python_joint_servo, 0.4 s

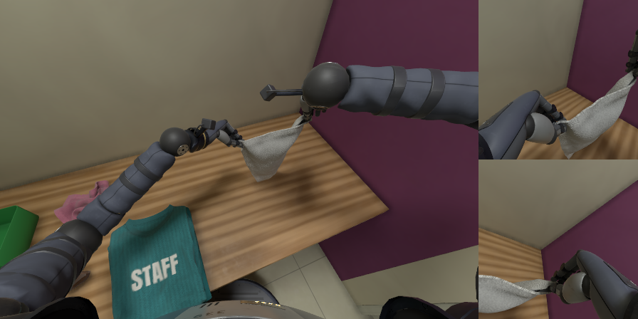R joints 101 44 -98 119 46 -92 82, 561 -195 413, 19 -23 -95, 96 -17 23, 0, tips 15 39 124, 21 53 126, 5 51 126, -12 46 122, -28 49 109. L joints 33 28 -40 108 42 -51 56, 558 -1 300, 2 -72 -69, -99 9 -13, 0, tips 17 -39 124, 22 -51 126, 3 -45 124, -12 -47 122, -28 -48 109. Torso joints 846. Base. Head 0 52. Camera 126 0 752, 62 0 -78, 0 -100 0
right.servo_j([1.771, 0.762, -1.702, 2.070, 0.811, -1.610, 1.432])
right.gripper.move(0.000)
right.move_thumb(0.015, 0.039, 0.124)
right.move_index(0.021, 0.053, 0.126)
right.move_middle(0.005, 0.051, 0.126)
right.move_ring(-0.012, 0.046, 0.122)
right.move_little(-0.028, 0.049, 0.109)
left.servo_j([0.578, 0.481, -0.703, 1.877, 0.736, -0.887, 0.980])
left.gripper.move(0.000)
left.move_thumb(0.017, -0.039, 0.124)
left.move_index(0.022, -0.051, 0.126)
left.move_middle(0.003, -0.045, 0.124)
left.move_ring(-0.012, -0.047, 0.122)
left.move_little(-0.028, -0.048, 0.109)
torso.move(0.846)
base.move(0.000, 0.000, 0.000)
head.move(-0.001, 0.901)

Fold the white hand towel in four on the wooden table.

right.servo_j([1.714, 0.862, -1.686, 2.149, 0.750, -1.523, 1.517])
right.move_thumb(0.021, 0.079, 0.101)
right.move_index(0.019, 0.028, 0.114)
right.move_middle(0.005, 0.039, 0.119)
left.servo_j([0.670, 0.462, -0.744, 1.946, 0.577, -1.103, 1.033])
left.move_thumb(0.021, -0.078, 0.101)
left.move_index(0.018, -0.026, 0.113)
left.move_middle(0.006, -0.037, 0.119)
